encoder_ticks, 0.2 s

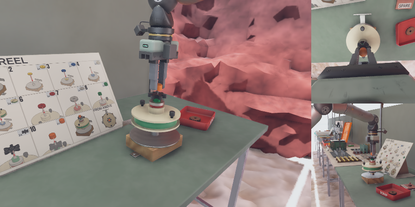R joints 30 42 52 81 -34 73 -159, 621 15 198, 0 0 -100, 5 -100 0, 24. Torso joints 479. Camera 243 425 333, 64 -69 -32, -72 -69 6
2394,2529,2643,2967,1666,2882,240,24,479

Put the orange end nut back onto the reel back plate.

2393,2533,2640,2973,1663,2873,242,0,479
